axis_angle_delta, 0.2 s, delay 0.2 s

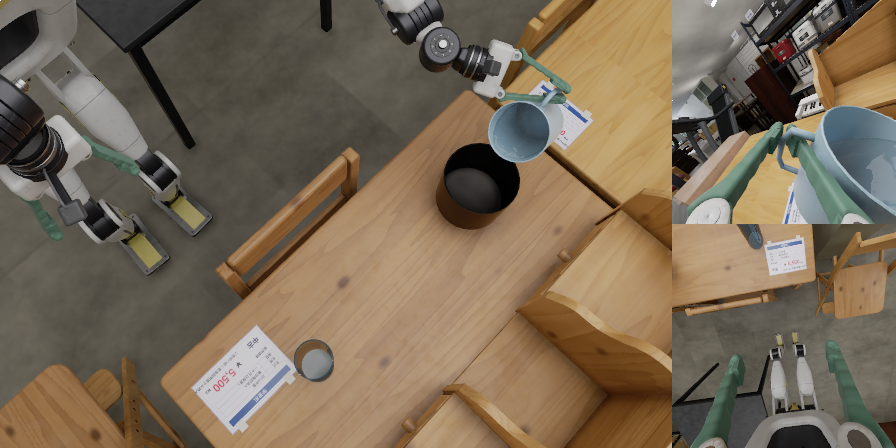R 434 -22 500, 0 0 -100, 0 -100 0, 124. L 784 737 288, 89 44 -9, 27 -68 -69, 4. Camera 882 36 1278, -21 20 -96, 70 71 -1

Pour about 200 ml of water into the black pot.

right position: -0.1 -0.1 0.0; rotation: 0.87 -0.49 0.01 0.1
left position: -0.2 -0.5 0.3; rotation: 1.00 0.00 0.04 3.3; gripper: 0.0
